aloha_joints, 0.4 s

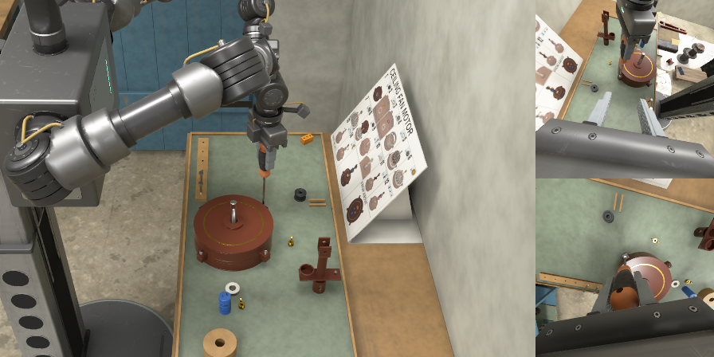R joints 114 -13 -122 88 -53 25 -13, 481 60 217, 0 0 -100, 43 -90 0, 33. L joints 70 61 -55 115 -72 24 60, 463 244 289, 1 -71 -71, -100 -1 0, 46. Torso joints 811. Base. Camera 405 -1148 1294, 5 73 -69, 100 -4 4
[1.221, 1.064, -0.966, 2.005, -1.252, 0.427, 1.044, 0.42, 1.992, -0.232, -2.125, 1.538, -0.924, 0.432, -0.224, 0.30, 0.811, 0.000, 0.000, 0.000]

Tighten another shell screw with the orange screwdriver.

[1.220, 1.065, -0.966, 2.005, -1.251, 0.427, 1.044, 0.42, 2.004, -0.240, -2.142, 1.542, -0.904, 0.441, -1.198, 0.00, 0.811, 0.000, 0.000, 0.000]
